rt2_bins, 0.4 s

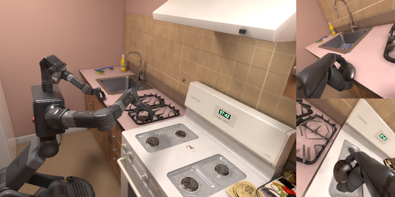R 567 -283 1032, 0 0 -100, 98 -18 0, 77, tips 15 1 124, 21 94 125, 4 93 126, -10 41 111, -27 93 108. L 480 349 918, 41 -3 -91, -58 -78 -24, 66, tips 13 -12 125, 21 -93 126, 4 -94 125, -11 -42 110, -28 -93 108. Base. Camera -53 -1365 1756, 46 78 -42, 87 -49 5

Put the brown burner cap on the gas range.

0 128 128 128 128 128 128 89 128 128 128 128 128 128 128 128 128 128 128 128 128 128 128 137 128 151 128 128 128 120 129 128 128 128 125 128 128 128 128 128 128 128 128 128 128 128 128 128
